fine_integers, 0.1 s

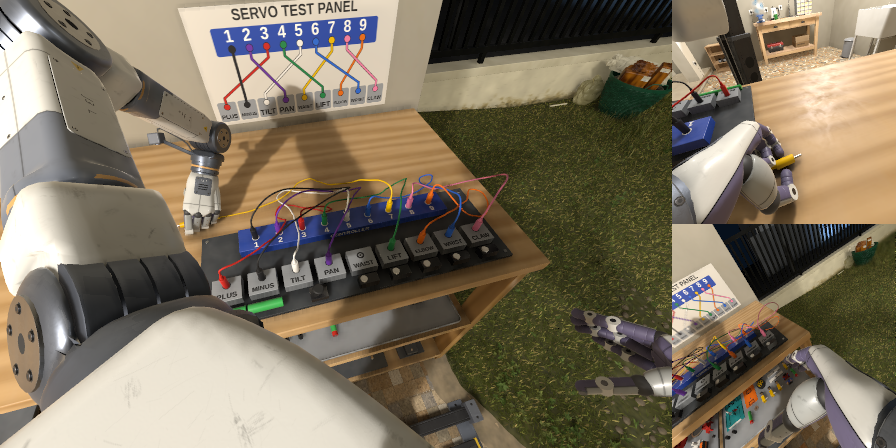R 426 -143 106, -21 82 -53, 98 15 -15, 96, tips 15 -12 123, 21 106 124, 4 106 125, -13 107 122, -28 104 102. L 213 603 -4, -39 26 -88, 55 83 0, 10, tips 18 -29 106, 18 -65 108, 7 -43 74, -10 -40 66, -21 -40 59. Base. Head 40 50. Camera 109 49 524, 49 41 -77, 64 -77 0
42572,-14273,10627,-15039,-16145,-6622,9600,1498,-1206,12306,2108,10566,12423,397,10634,12532,-1252,10670,12162,-2812,10438,10222,21293,60305,-351,-7673,-25504,-1927,989,1776,-2916,10630,1754,-6468,10766,660,-4340,7380,-958,-3999,6569,-2105,-3956,5919,0,0,0,6965,8742

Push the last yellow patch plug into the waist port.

42612,-14279,10613,-15038,-16140,-6622,9600,1492,-1200,12307,2112,10562,12425,393,10631,12533,-1256,10666,12164,-2814,10434,10224,21193,60172,-700,-7672,-25547,-1917,987,1734,-2889,10685,1713,-6539,10741,659,-4361,7365,-967,-3994,6493,-2084,-3957,5932,-4,2,0,6938,8727
